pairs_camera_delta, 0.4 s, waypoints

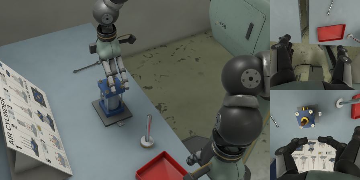R -92 -63 1078, -4 69 72, 43 66 -61, 25, tips 0 -28 128, 23 102 129, 0 15 131, -23 102 129. L 170 217 710, -3 69 72, -47 -65 60, 126, tips 0 76 145, 23 -74 147, 0 -74 147, -23 -74 147. Base. Camera 996, 4 -69 -72

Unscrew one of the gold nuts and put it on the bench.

R: position x=+0 y=+0 z=+0 grip=-14 thumb thumb_x=+0 thumb_y=+10 thumb_z=+1 index index_x=+0 index_y=+0 index_z=+0 middle middle_x=+0 middle_y=-3 middle_z=+0 ring ring_x=+0 ring_y=+0 ring_z=+0 | L: position x=+0 y=+0 z=+0 rotation rx=+0.1 ry=+0.0 rz=+0.0 | base forward=+0 left=+0 turn_left=+0.0
